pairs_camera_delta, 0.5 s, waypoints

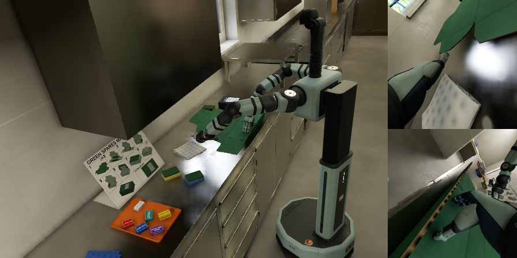R 378 -2 2104, 1 85 53, -48 47 -74, 81, tips 13 -10 103, 17 86 105, 4 89 105, -10 92 101. L 37 108 2016, -3 76 65, 30 63 -72, 25, tips 47 -87 62, 22 -119 83, 3 -129 86, -15 -122 82. Base. Camera 1975, -14 -87 -48

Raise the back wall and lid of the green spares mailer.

R: position x=+3 y=+7 z=+4 rotation rx=+0.2 ry=+0.1 rz=-0.1 thumb thumb_x=+0 thumb_y=-3 thumb_z=-1 index index_x=+0 index_y=+4 index_z=-1 middle middle_x=+0 middle_y=+3 middle_z=+0 ring ring_x=+0 ring_y=+0 ring_z=+0 | L: position x=+3 y=+15 z=+13 rotation rx=+0.2 ry=+0.3 rz=+0.4 grip=-1 thumb thumb_x=+0 thumb_y=+0 thumb_z=+0 index index_x=+0 index_y=-1 index_z=-2 middle middle_x=+0 middle_y=+0 middle_z=+0 ring ring_x=+0 ring_y=+0 ring_z=+0 | base forward=+0 left=+0 turn_left=+0.0
